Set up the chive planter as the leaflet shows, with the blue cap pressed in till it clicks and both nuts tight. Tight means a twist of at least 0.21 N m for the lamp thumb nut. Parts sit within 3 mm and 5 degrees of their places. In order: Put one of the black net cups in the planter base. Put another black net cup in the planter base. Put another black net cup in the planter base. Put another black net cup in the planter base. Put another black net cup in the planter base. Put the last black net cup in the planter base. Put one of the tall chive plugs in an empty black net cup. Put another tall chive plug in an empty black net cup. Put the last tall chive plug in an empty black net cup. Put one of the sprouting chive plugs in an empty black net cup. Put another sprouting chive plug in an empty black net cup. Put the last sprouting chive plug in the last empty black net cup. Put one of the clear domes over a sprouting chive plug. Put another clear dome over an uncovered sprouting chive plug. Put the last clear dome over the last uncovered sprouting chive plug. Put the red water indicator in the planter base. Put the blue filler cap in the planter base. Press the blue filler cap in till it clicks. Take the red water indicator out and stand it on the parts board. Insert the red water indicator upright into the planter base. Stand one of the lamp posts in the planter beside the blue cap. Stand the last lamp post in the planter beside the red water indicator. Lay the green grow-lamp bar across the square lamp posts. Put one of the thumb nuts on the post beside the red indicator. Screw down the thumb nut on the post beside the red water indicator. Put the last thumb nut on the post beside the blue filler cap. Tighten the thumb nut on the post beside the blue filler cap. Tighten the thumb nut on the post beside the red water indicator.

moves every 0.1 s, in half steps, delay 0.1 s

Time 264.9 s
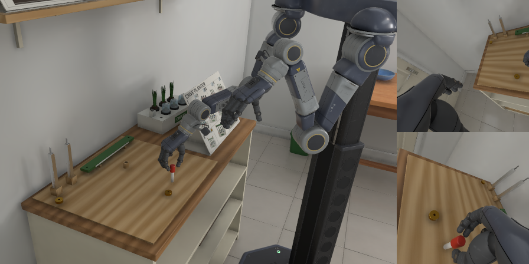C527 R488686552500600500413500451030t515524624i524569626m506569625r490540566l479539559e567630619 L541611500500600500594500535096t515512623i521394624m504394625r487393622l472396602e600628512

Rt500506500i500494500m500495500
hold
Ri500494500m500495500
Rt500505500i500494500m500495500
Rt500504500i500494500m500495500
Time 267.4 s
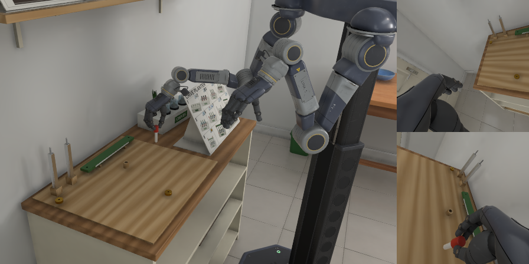C527 R466667604500600500413500451014t515531625i524560626m506561625r490542558l478541552e563625635 L541611500500600500594500535096t515512623i521394624m504394625r487393622l472396602e600628512

R489492607
R495492607502498501500e491482537
R499492606e492480540
R504496606
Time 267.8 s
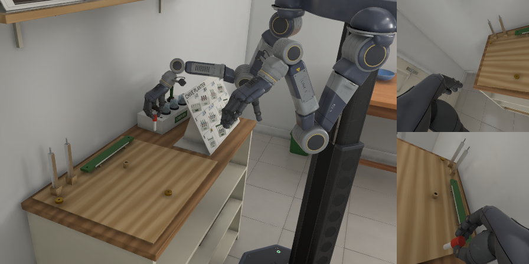C527 R463665628500600500413500450014t515531625i524560626m506561625r490542558l478541552e561621643 L541612500500600500594500535096t515512623i521394624m504394625r487393622l472396602e600628512

R508498607
R512498607
R515498605
R514504597
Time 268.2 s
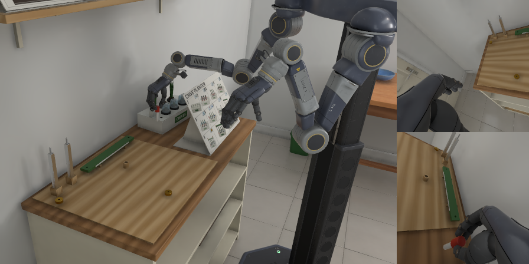C527 R465665652500600500413500450014t515531625i524560626m506561625r490542558l478541552e560617650 L541611500500600500594500535096t515512623i521394624m504394625r487393622l472396602e600628512

R513512579
R511512551
R506504519
hold
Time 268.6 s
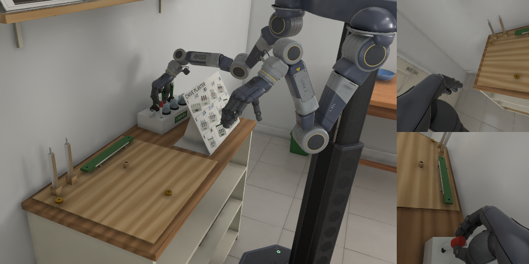C527 R467668667500600500413500450014t515531625i524560626m506561625r490542558l478541552e559614653 L541611501500600500594500535096t515512623i521394624m504394625r487393622l472396602e600628512

R503496497
hold
R504500499
R505504498
